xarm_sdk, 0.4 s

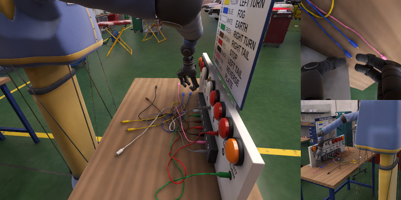R 699 135 56, 10 22 -97, -58 80 12, 22, tips 0 -23 158, 15 21 160, -15 21 160. Base. Camera 625 -798 538, -16 83 -53, 99 16 -6
arm.set_servo_cartesian([699.4, 134.7, 55.9, 172.8, 11.9, -145.6])
arm.set_gripper_position(120)
arm.move_thumb(0.0, -22.7, 158.5)
arm.move_index(15.2, 21.5, 159.8)
arm.move_middle(-15.2, 21.2, 159.9)
base.move(0.0, 0.0, 0.0)

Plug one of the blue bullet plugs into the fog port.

arm.set_servo_cartesian([700.3, 137.2, 48.8, 172.9, 12.6, -145.7])
arm.set_gripper_position(119)
arm.move_thumb(0.0, -23.1, 158.2)
arm.move_index(15.2, 21.3, 159.8)
arm.move_middle(-15.2, 21.5, 159.9)
base.move(0.1, 0.1, 0.0)
